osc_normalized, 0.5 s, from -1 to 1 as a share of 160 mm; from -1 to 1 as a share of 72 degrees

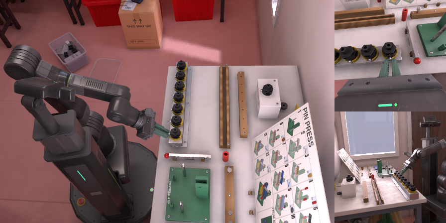R -95 -345 48, -16 -69 -71, -98 22 0, 9. Base. Camera -758 -384 1155, 57 1 -82, -13 -99 -11

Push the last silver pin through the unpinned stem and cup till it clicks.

[-0.004, 0.003, 0.001, 0.000, 0.000, 0.000, 0.57, 0.000, 0.000, 0.000]
